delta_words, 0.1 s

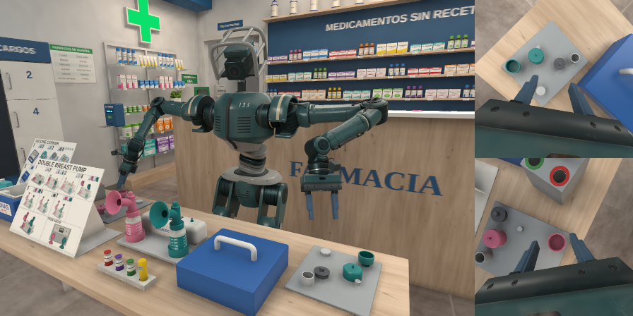R -585 438 1346, -42 91 -5, -11 1 99, 60. L 245 364 779, 1 90 -44, -100 0 -2, 60. Base. Camera 522, 0 23 97, 100 2 0

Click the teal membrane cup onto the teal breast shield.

R right 0 L right 51 down 21 near 12 ccw 8 B500500500
